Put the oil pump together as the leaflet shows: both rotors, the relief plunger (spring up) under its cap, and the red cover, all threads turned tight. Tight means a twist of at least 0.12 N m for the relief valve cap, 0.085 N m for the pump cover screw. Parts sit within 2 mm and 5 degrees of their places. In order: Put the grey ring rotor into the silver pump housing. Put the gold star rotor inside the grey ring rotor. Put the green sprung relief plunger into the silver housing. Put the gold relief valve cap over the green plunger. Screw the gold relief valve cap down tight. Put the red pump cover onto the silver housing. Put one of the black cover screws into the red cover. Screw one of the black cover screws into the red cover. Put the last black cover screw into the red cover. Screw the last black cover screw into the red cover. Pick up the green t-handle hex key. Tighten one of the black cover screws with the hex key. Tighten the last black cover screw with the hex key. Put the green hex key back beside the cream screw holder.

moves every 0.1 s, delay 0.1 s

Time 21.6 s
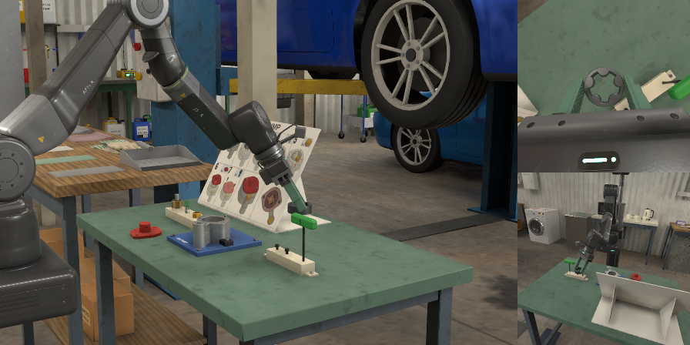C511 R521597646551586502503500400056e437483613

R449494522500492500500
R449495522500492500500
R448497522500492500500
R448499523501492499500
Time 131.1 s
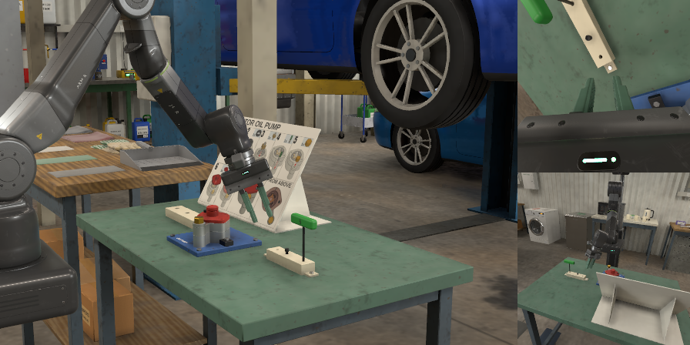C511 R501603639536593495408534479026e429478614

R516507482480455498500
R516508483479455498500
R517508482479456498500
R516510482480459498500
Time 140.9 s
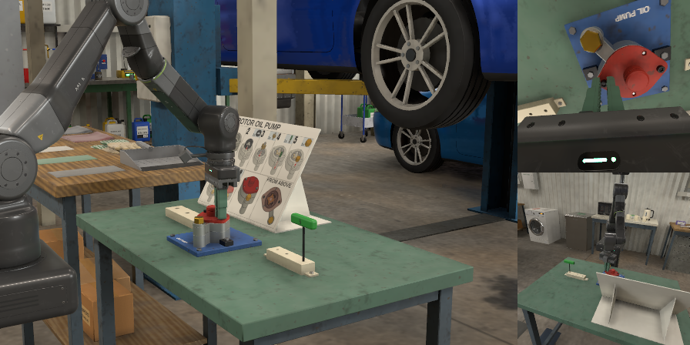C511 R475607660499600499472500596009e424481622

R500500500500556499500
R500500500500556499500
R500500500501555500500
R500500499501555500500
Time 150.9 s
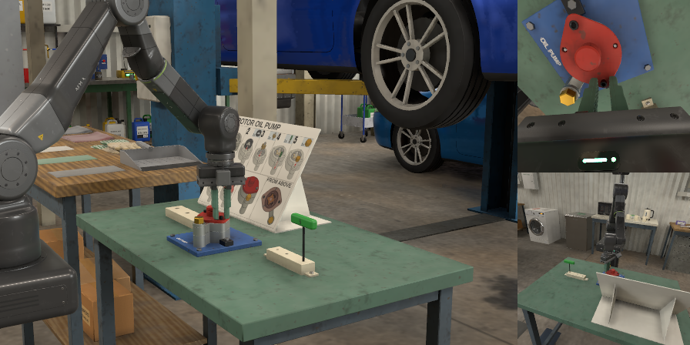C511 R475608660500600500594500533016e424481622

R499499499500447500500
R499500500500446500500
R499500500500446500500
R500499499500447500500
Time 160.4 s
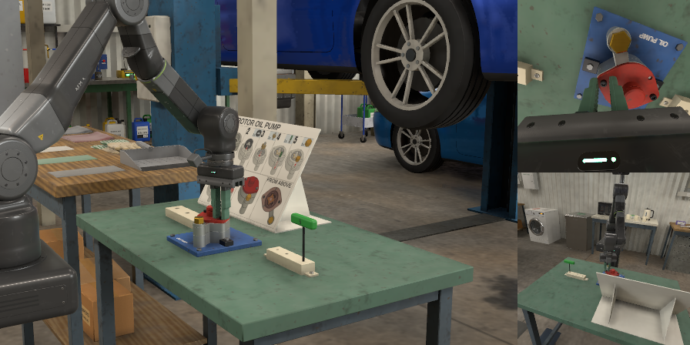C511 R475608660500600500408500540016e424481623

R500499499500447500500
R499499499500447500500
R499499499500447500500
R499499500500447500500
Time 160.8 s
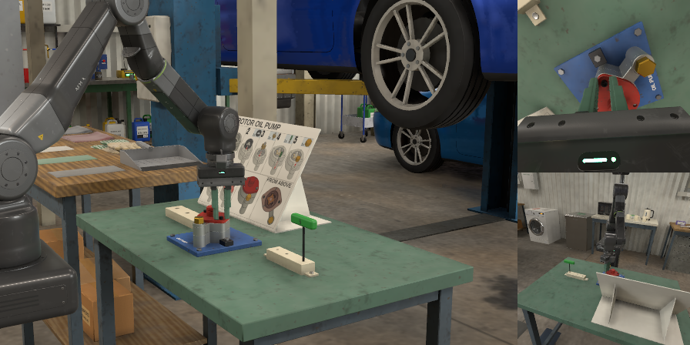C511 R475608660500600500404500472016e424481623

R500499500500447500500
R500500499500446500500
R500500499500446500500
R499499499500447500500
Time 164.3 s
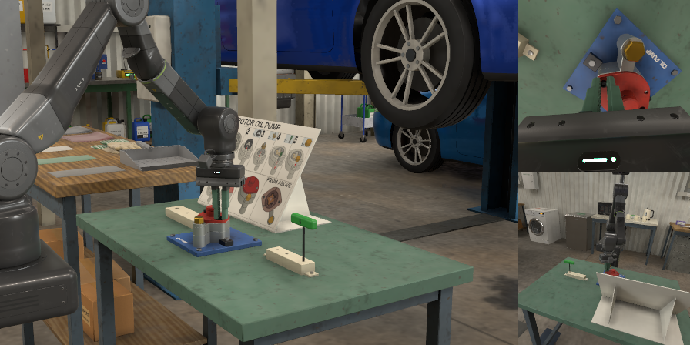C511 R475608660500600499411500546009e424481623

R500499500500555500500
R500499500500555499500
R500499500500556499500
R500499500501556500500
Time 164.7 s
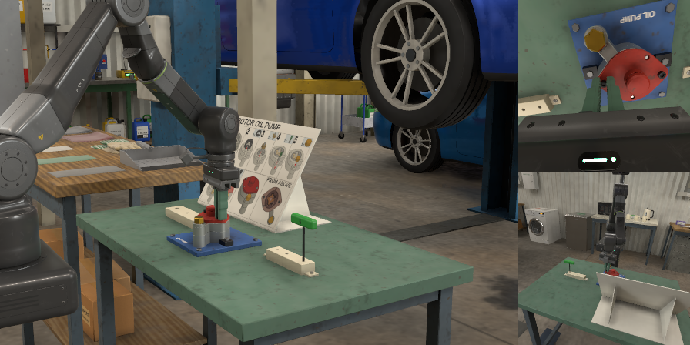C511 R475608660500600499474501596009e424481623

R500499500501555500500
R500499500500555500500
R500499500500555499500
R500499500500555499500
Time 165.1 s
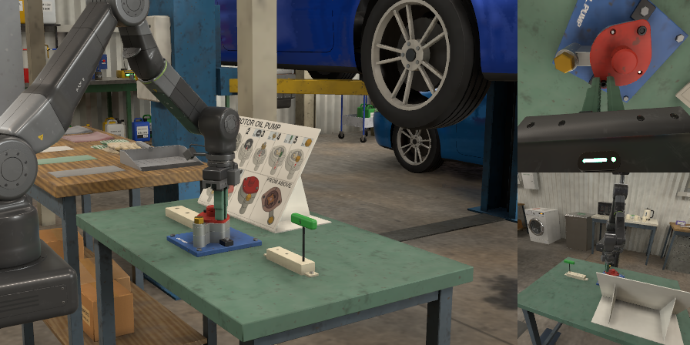C511 R475608660499600499554501584009e425481623

R500499500500554500500
R500499500501555500500
R500499500501555499500
R500499500500555499500
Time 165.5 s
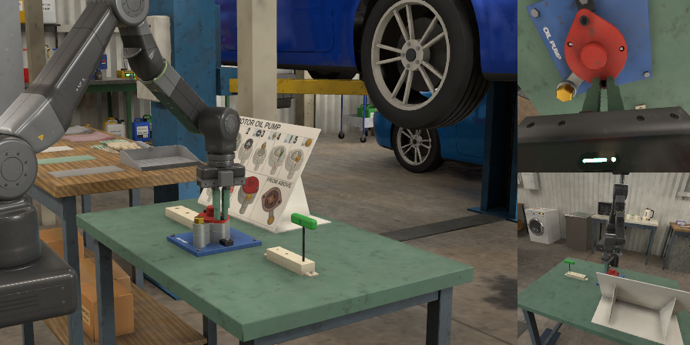C511 R475608660499600500598501518009e425481623

R500499500500553500500
R500499500500536500500
R500499500500515500500
hold
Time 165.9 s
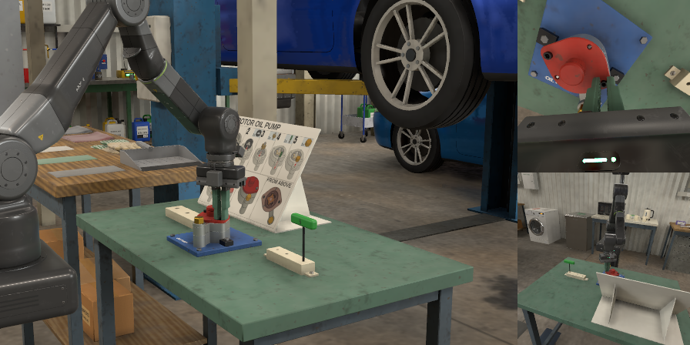C511 R475608660499600500590500457009e425481623

hold
R500499500501499499510
R500499500501499499507
hold
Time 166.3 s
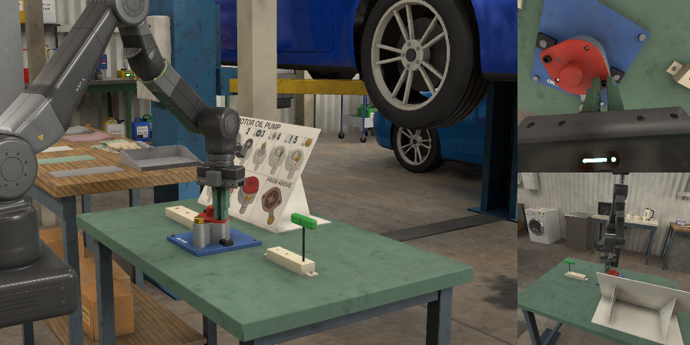C511 R475608660500600500590500456009e424481623

hold
hold
hold
hold
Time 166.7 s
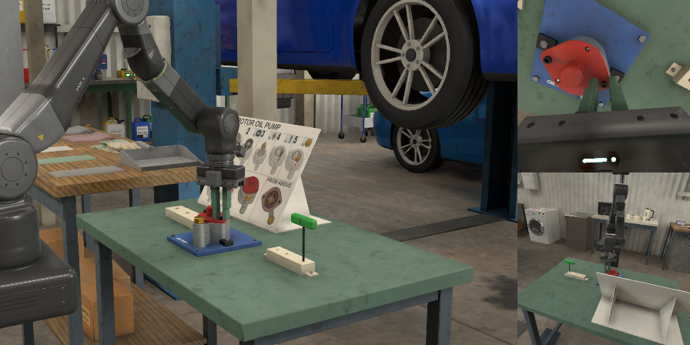C511 R475608660500600500590500456016e424481623

hold
R499491498
R500482497500500500526
R506477493500497500500
R513478487500494500500
R519481479500489500500
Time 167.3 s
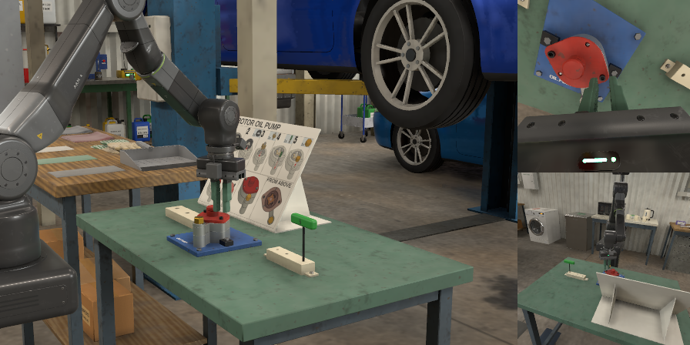C511 R476602659500600500591500458016e423478620

R524484474500484500500
R526487472500482500500
R527490472500482500500
R527491472500482500500
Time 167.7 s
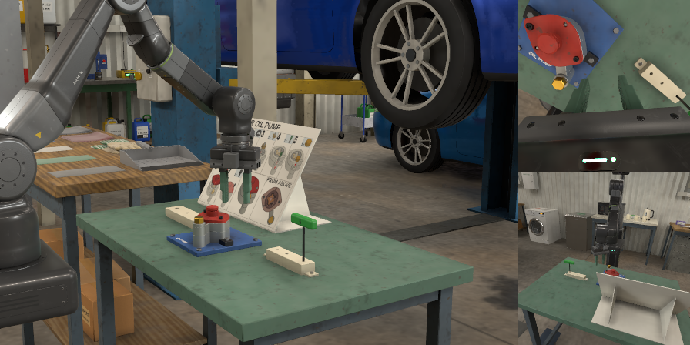C511 R487595647500600501598500481042e428475611

R527491472500482500500
R527491472499483500500
R527492472499483500500
R526493472500482500500
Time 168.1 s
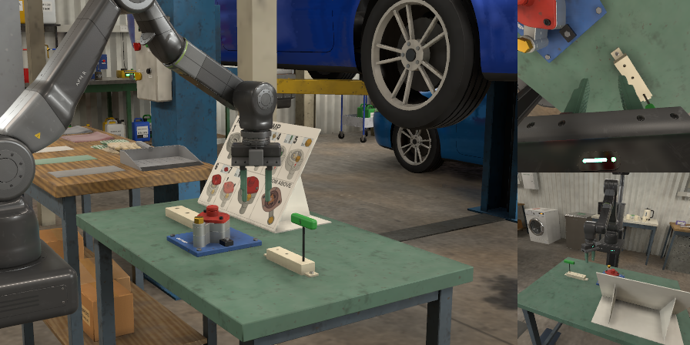C511 R500591636500600500600500508042e434476605

R527493472500482500500
R527494472500482500500
R527496472500482499500
R527497472500483499500
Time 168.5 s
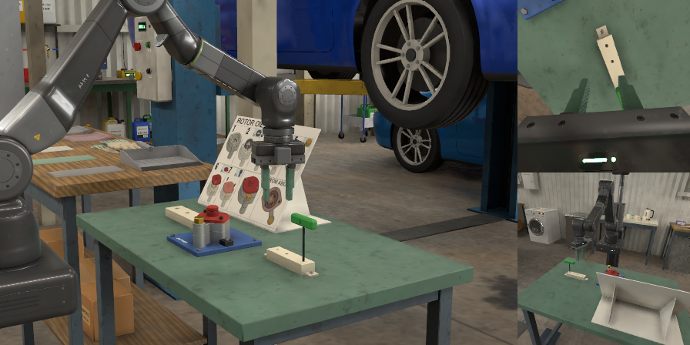C511 R510589625499600500595501531042e439477600

R526498473500485500500
R519502479500489500500
R512505486500494499500
R505504494
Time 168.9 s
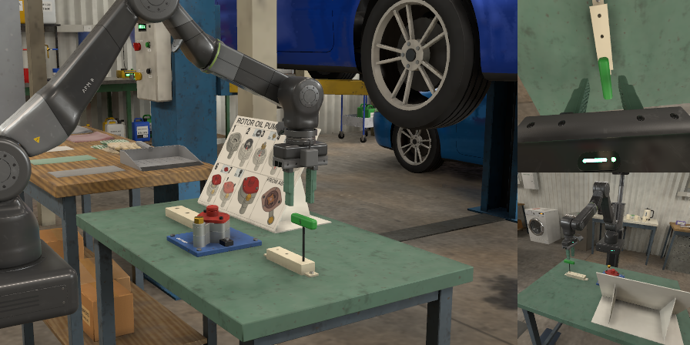C511 R521589614499600500586500551042e445480595

R501501498499499500500
hold
R499499500500500500500
R499500500
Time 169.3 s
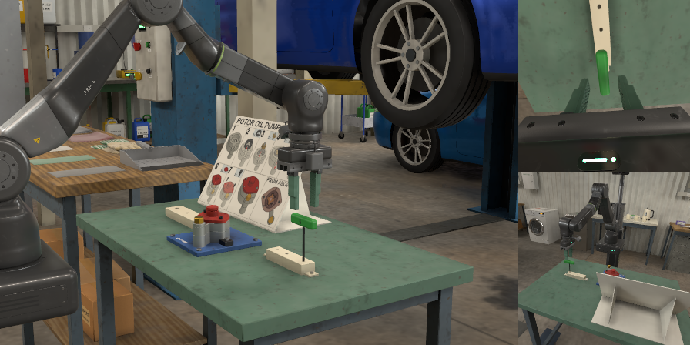C511 R523590613499600500584501554042e446481595

R499506499
R499515499
R499525499
R498533500
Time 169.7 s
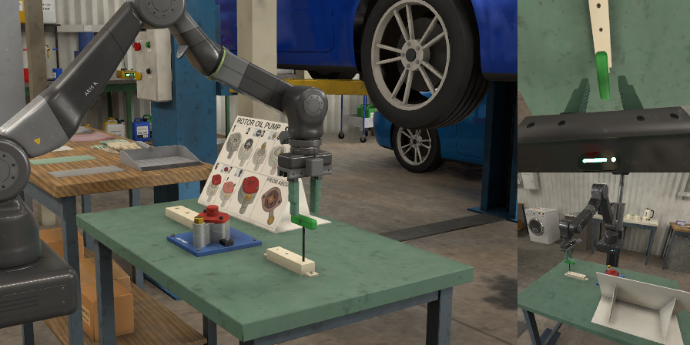C511 R523596612499600500585501553042e449484596

R498536500
R499535500
R499527500
R499518500
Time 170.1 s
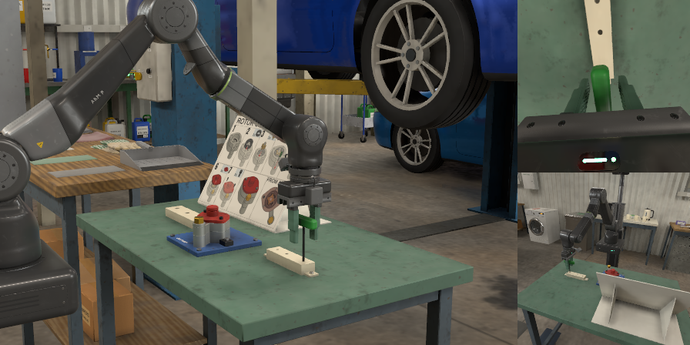C511 R523610612499600500585501553042e453490598

R499508500
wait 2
R499499499500500500460
R499499499500500500460
R499499500500500500460
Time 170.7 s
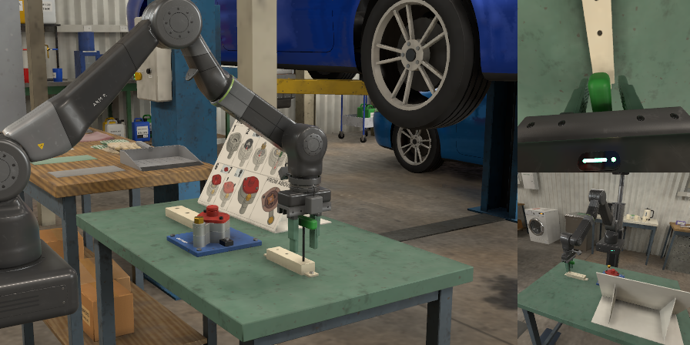C511 R523613612499600500585501553042e455492599

hold
R499499500500500499466
hold
hold
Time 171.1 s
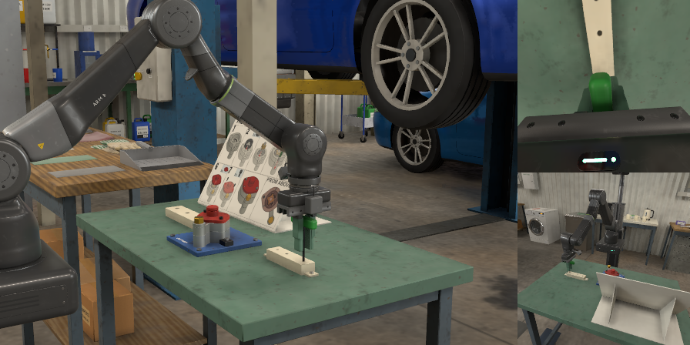C511 R523613612500600500585500553017e455492599

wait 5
R499491500
R498482501500499500500
R494475506500491500500
R488473513500481500500
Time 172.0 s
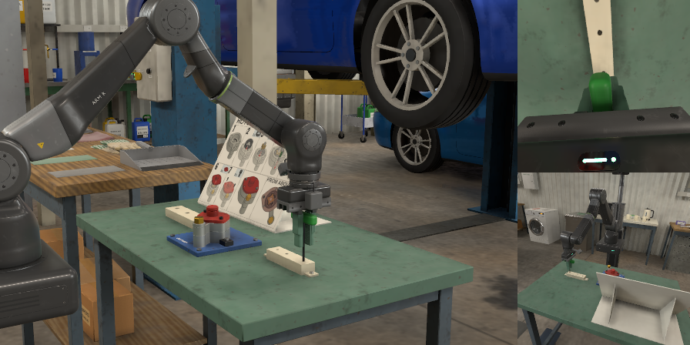C511 R522608613500600500583500555017e452489599

R481476520500467500500
R476482524500456501500
R475486526500451501500
R476487526500449500500
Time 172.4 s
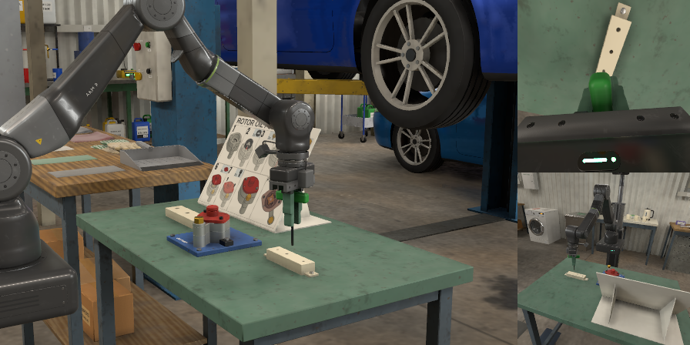C511 R514599622500600500543500590017e444482602

R475489526500449500500
R475489526500449500500
R475490526500449501500
R476490526500449501500
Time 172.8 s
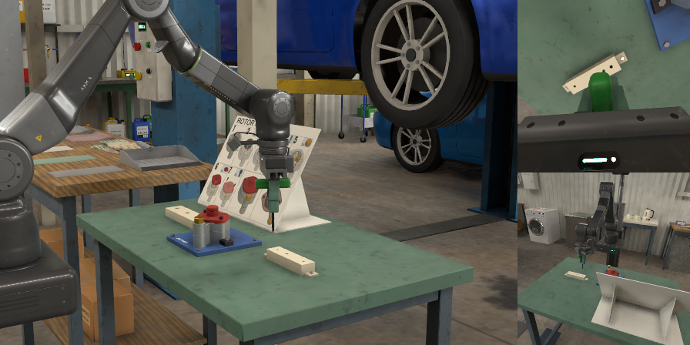C511 R505595632500600499477501597017e437479605

R475492526500449500500
R475492526501449500500
R475492526501449500500
R475493526500449500500
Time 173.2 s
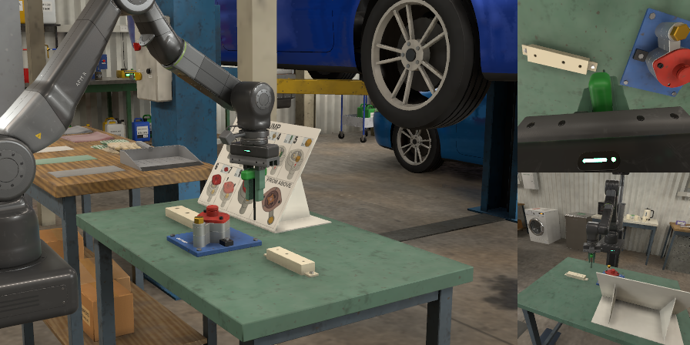C511 R493591645500600500411500546017e428475610

R475493527500449500500
R475493526500449501500
R475493526500449500500
R475494526500450500500
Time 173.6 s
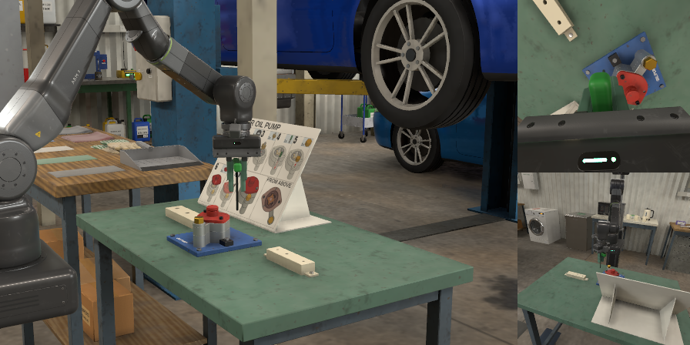C511 R482589656500600500404500471017e421473614

R475495526500450500500
R476496526501449500500
R475497527501451500500
R475498527500455500500
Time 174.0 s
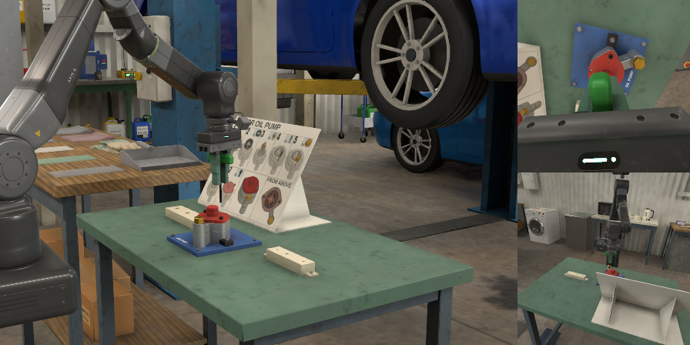C511 R472587668500600500451500413017e415473619

R479501521500468500500
R485503514500481501500
R493503506
R498500501501498500500
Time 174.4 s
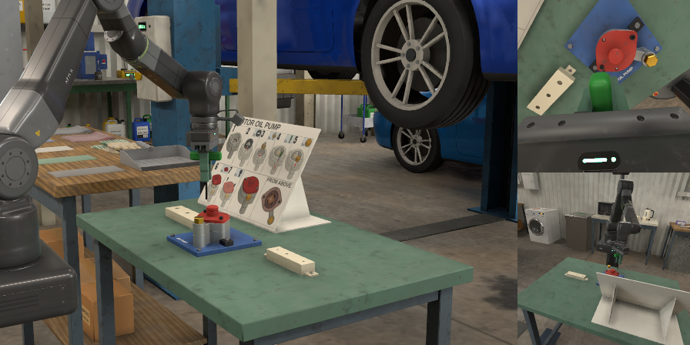C511 R464588677500600499490499400017e412475623

hold
hold
hold
hold
R500501499
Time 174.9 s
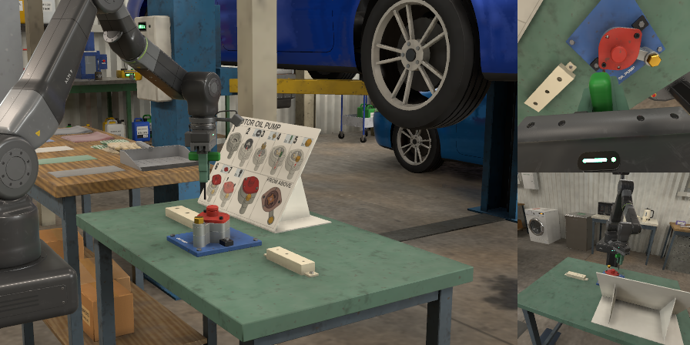C511 R464588677500600500491500400017e412474622

R500503499
R500504499
R500504499
R500505499
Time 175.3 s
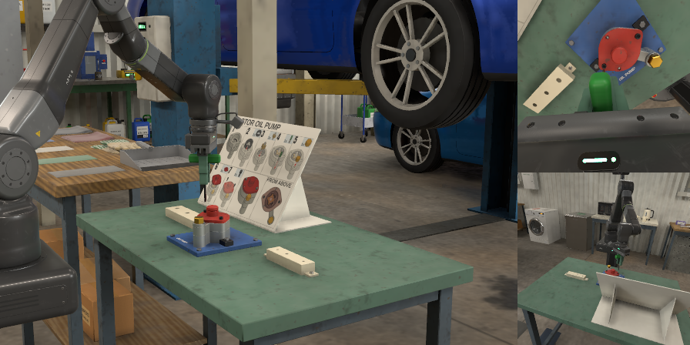C511 R464590677500600500491500400017e413475623

R500505498
R500505498
R500505499
R500505499
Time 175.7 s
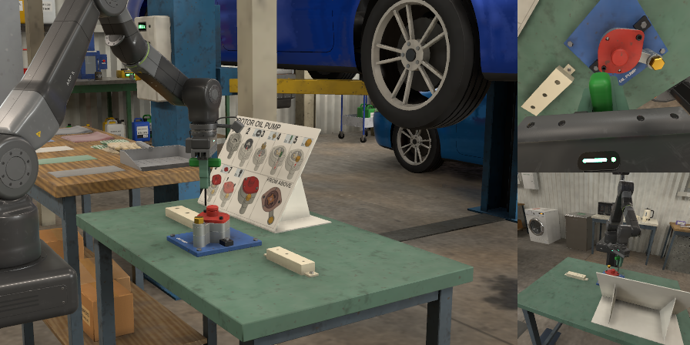C511 R464592677500600500491500400017e413476624

R500504499
R500504499
R499504499
R499503499
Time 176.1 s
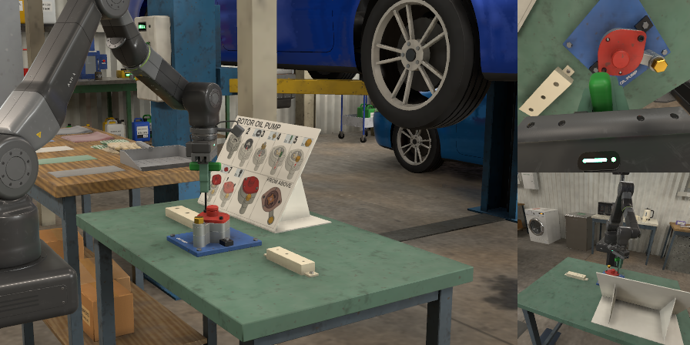C511 R464595677500600500491500400017e414477625

hold
hold
hold
R500499499500523500500
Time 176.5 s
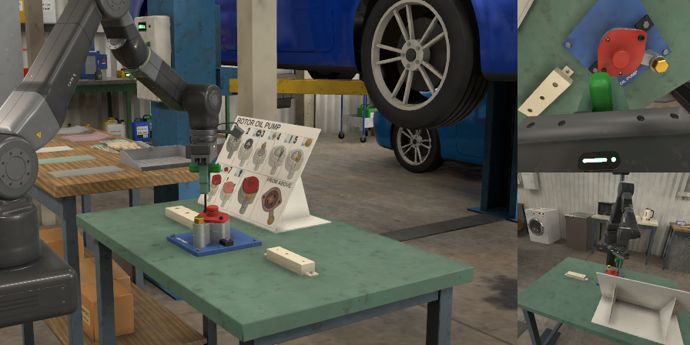C511 R464595677500600500491500400017e414478626

R500499499500546500500
R500499499500554500500
R500499499500554500500
R500499499500555500500
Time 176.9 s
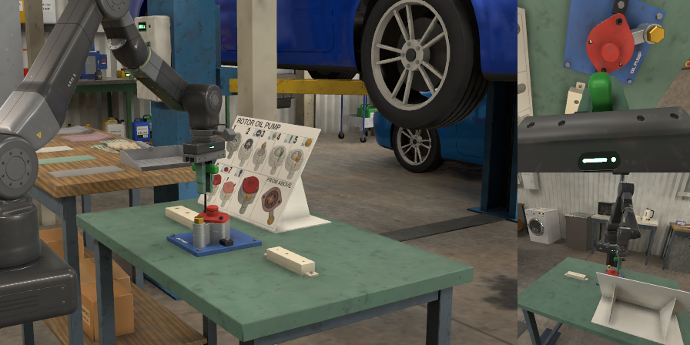C511 R464595677500600500426500433017e414478626

R500499499500555499500
R500499499500555499500
R500499499500555500500
R500499499500555500500
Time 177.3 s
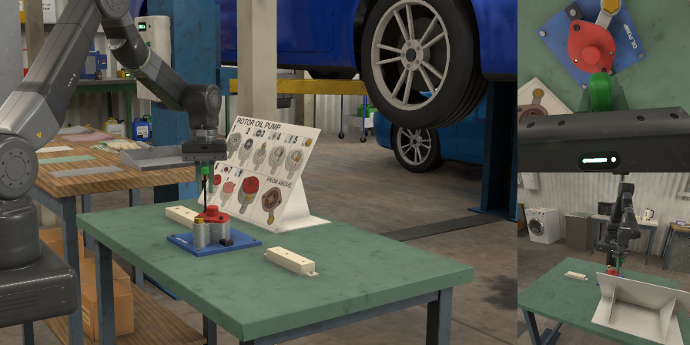C511 R464596677500600500400500499017e414478626

R499499499500555500500
R499499499501555499500
R499499499501555500500
R500499499500555500500
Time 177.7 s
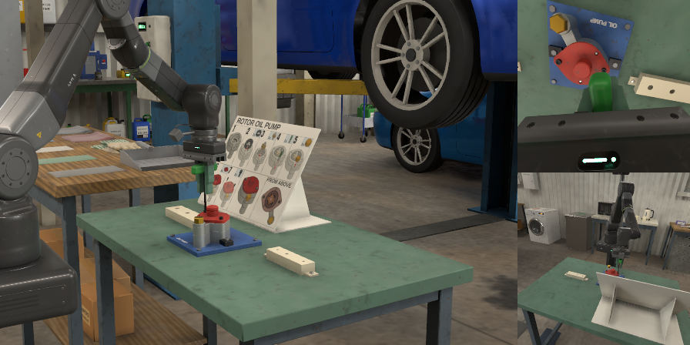C511 R464596677500600500431500573017e414478626

R500499499500554500500
R500499499501548500500
R500499499501541500500
R499499499500538500500
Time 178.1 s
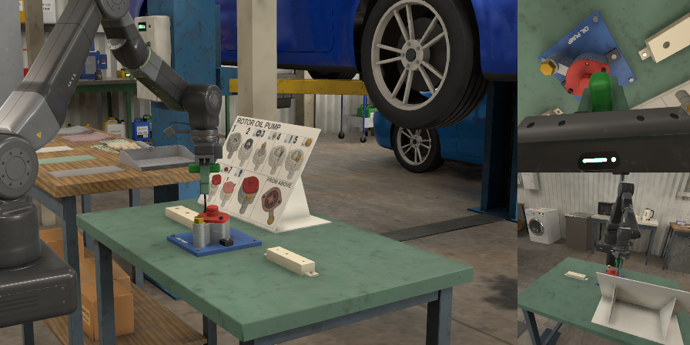C511 R464596677500600500500500600017e414478626

R499499499500537500500
R499499499501537500500
R500499499501534500500
R500499500500521500500
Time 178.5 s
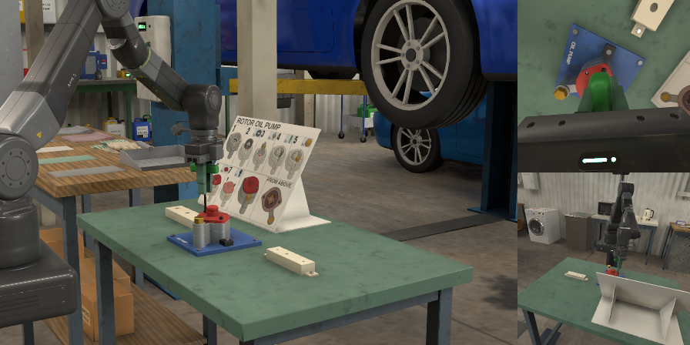C511 R464596677500600500553500585017e414478626

R500499500500508500500
hold
hold
R499499499501494500500
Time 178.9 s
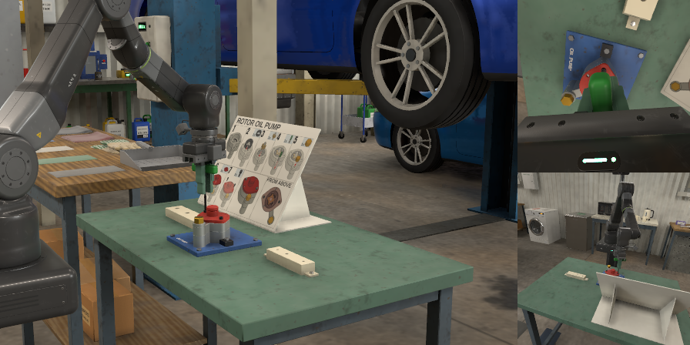C511 R464596677500600500563500578017e414478626

R499499499501489500500
R499499499501492500500
R500499499500497500500
hold
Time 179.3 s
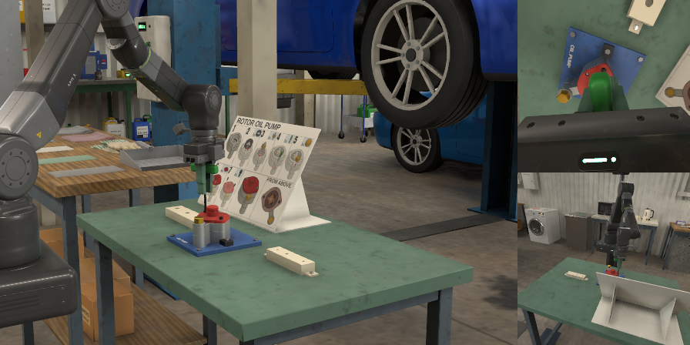C511 R464596677500600500555500584017e414478626

hold
R499499499501508500500
R499500499500523500500
R500500500500533500500
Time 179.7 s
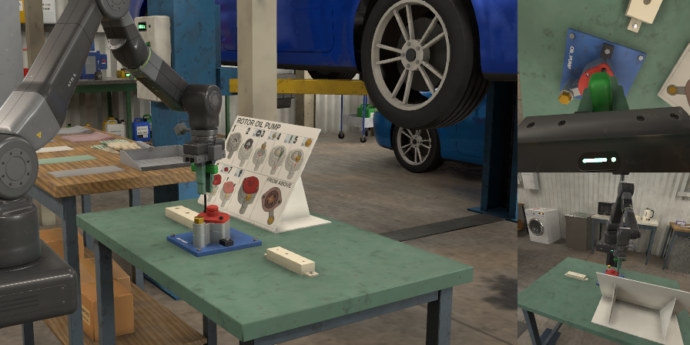C511 R464596677500600500562500578017e414478626

R500501500500536500500
R500501499501537500500
R500501499501538500500
R500501499500539500500
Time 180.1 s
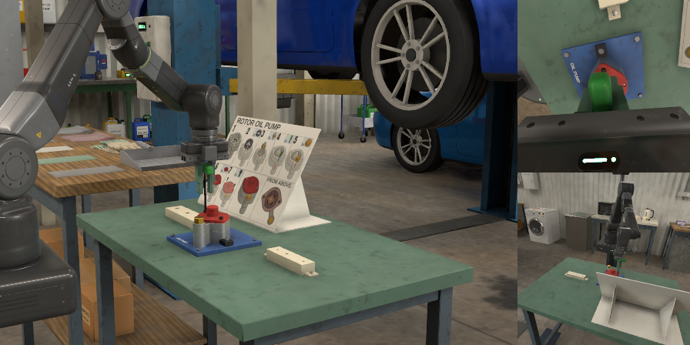C511 R464596677500600500596500530017e414478626

R500501500500539500500
R500501500500530500500
R500501500500516500500
hold
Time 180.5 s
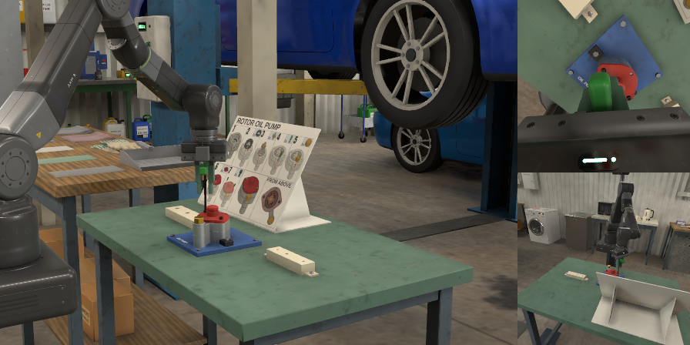C511 R464596677500600500600500491017e414478626

hold
R500501500500496500500
R500501500500491500500
R500501499500492499500
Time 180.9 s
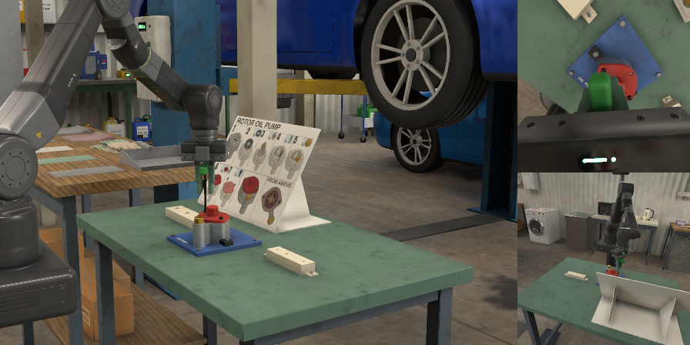C511 R464596677500600500600501494017e414478626

hold
hold
hold
R500495499500494500500
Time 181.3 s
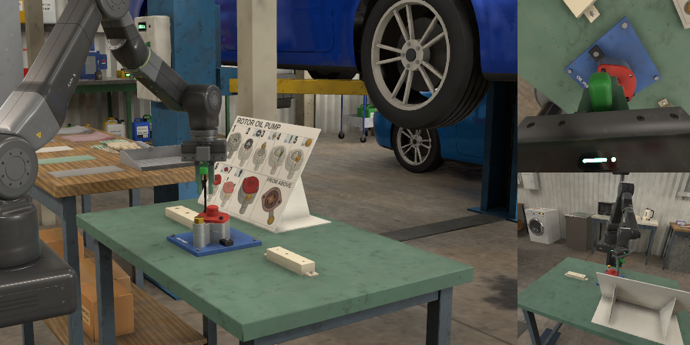C511 R464596677500600500600500499017e414478626

R500489498500485500500
R501486497500470500500
R501487496500457500500
R502490495500451500500
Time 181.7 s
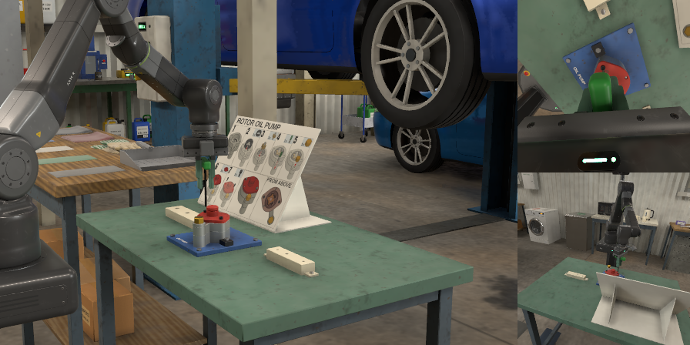C511 R464592677500600500595500531017e414476624

R502492494500449500500
R503493493500448500500
R504494492500448500500
R504495492500448500500
